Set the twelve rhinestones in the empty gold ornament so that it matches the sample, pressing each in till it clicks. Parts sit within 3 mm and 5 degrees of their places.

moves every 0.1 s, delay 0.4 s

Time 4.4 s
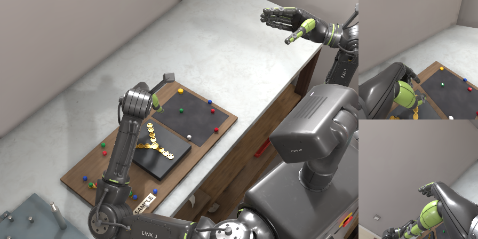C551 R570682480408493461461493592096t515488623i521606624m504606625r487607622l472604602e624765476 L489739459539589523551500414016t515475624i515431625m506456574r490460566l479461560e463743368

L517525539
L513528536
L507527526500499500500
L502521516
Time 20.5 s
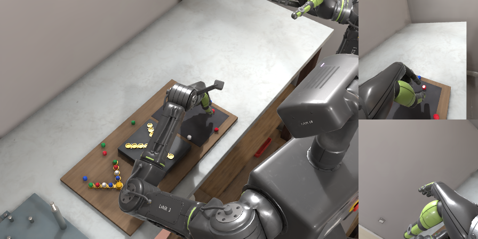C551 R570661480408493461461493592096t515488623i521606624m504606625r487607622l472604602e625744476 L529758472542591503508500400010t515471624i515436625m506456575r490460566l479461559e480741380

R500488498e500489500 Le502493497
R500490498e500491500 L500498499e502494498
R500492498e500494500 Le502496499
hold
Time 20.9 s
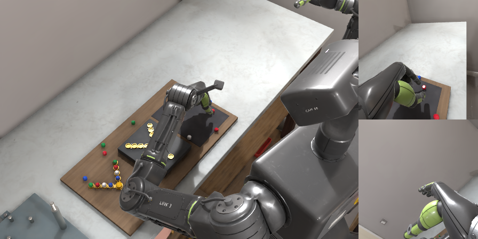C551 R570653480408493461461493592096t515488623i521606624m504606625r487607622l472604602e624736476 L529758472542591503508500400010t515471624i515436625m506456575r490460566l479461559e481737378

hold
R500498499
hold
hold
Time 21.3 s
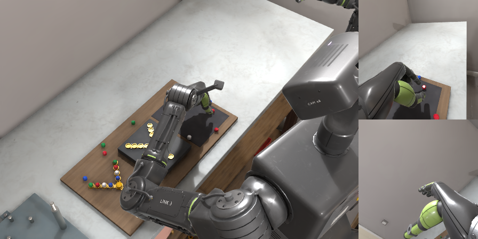C551 R570650480408493461461493592096t515488623i521606624m504606625r487607622l472604602e625732476 L529758472542591504508500400010t515471624i515436625m506456575r490460566l479461559e482734377

hold
Le495493501
L500498499e487483502
Le483477503
L500498499e484475503
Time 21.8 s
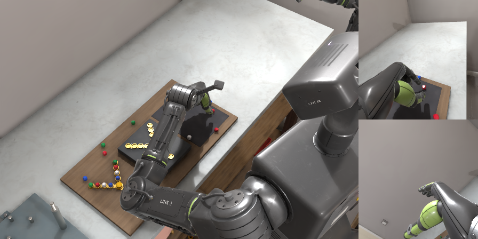C551 R570650480408493461461493592096t515488623i521606624m504606625r487607622l472604602e625732476 L529758472542591504508500400010t515471624i515436625m506456575r490460566l479461559e482734377

Le486474504
Le487474504
L499498499
Le497493501
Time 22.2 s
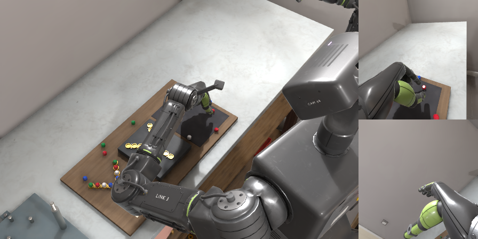C551 R570650480408493461461493592096t515488623i521606624m504606625r487607622l472604602e625732476 L529758472542591503508500400010t515471624i515436625m506456575r490460566l479461559e477728377

hold
hold
hold
L504500499500499499500
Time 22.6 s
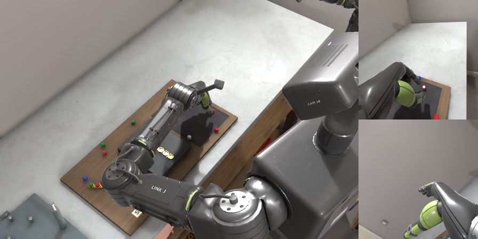C551 R570650480408493461461493592096t515488623i521606624m504606625r487607622l472604602e625732476 L529758472542591503508500400010t515471624i515436625m506456575r490460566l479461559e472719379

L507501499500498498500
R500499498 L506505500501498498500
L503509502
L501507501500499499500
hold
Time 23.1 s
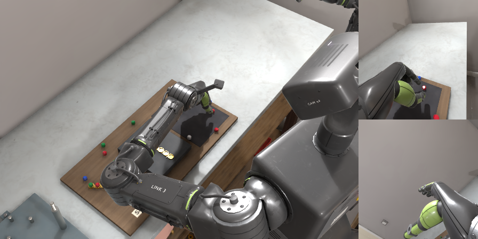C551 R570650480408493461461493592096t515488623i521606624m504606625r487607622l472604602e625732476 L529758472543590503509500400010t515471624i515436625m506456575r490460566l479461559e472718379

hold
hold
L500503502
L500508505
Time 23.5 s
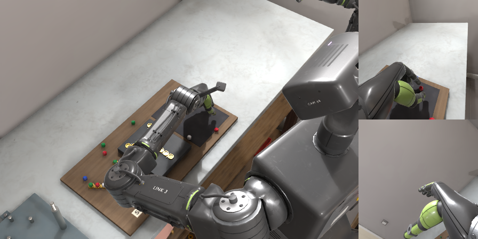C551 R570650480408493461461493592096t515488623i521606624m504606625r487607622l472604602e625732476 L531761473545589505511500401010t515471624i515436625m506456575r490460566l479461559e474721379

L500509505
L500507502
L500505500
L500504499
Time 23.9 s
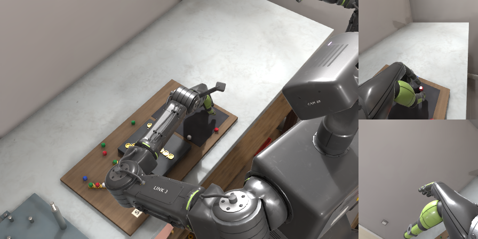C551 R570650480408493461461493592096t515488623i521606624m504606625r487607622l472604602e625732476 L531763474545589505511500401010t515471624i515436625m506456575r490460566l479461559e474721379

L500502498
hold
L500502499
hold
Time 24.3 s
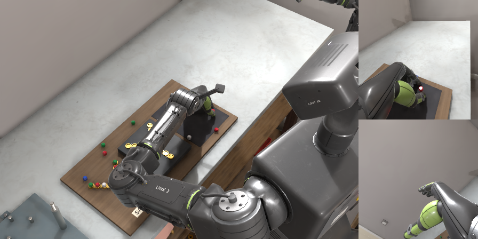C551 R570650480408493461461493592096t515488623i521606624m504606625r487607622l472604602e625732476 L531766475545589505511500401010t515471624i515436625m506456575r490460566l479461559e476723380

hold
L500500498
L500499498t499496500i500505500
hold
Lt500496500
Lt500496500i501505500
Lt500496500i501505500
Lt500496500i501505500
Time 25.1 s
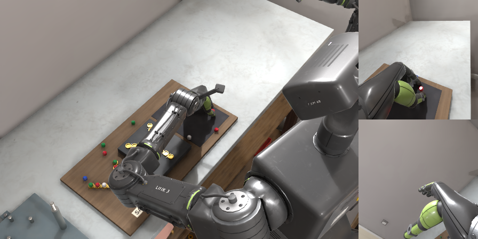C551 R570650480408493461461493592096t515488623i521606624m504606625r487607622l472604602e625732476 L531766475545589505511500401010t515471624i515436626m506456575r490460566l479461559e476723380

Li500503499m500500499
Lt500493497i501507497m500500497r500500498l500499498
Lr500500497l501500497
Lt500490497i501509497m500500497
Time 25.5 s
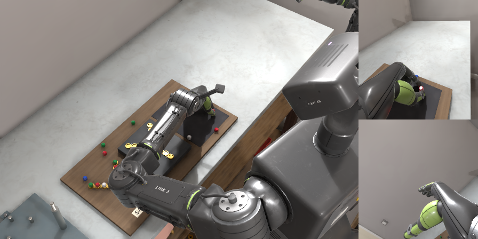C551 R570650480408493461461493592096t515488623i521606624m504606625r487607622l472604602e625732476 L531766475545589505511500401003t516467625i516442626m506456575r490460566l479461559e476723380

Lt500493499i501506499m500500497r500500497l501500498
Lt500494499i501505499m500500497r500500497l500499498
Lm500500497r500499498
L500498498
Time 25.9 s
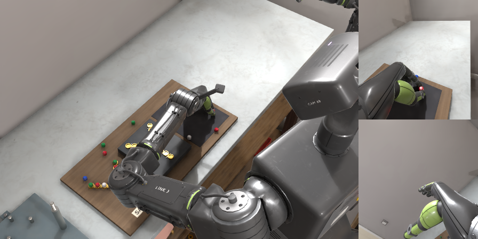C551 R570650480408493461461493592096t515488623i521606624m504606625r487607622l472604602e625732476 L531766475545589505511500401002t516467624i516443625m506456572r490460564l479461558e476723380

L497490495
L491481490501501500500
L480478481
L470480472500502500500e476484472
